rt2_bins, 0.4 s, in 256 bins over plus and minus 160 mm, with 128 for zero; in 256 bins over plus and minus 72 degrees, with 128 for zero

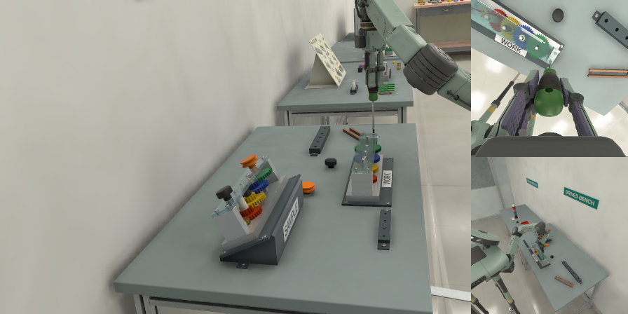R 560 -145 270, 0 0 -100, 24 -97 0, 33. Base. Camera 915 1337 568, 5 -95 -32, -99 -2 -11

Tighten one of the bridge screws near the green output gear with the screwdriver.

0 130 125 128 128 128 42 254 128 128 128
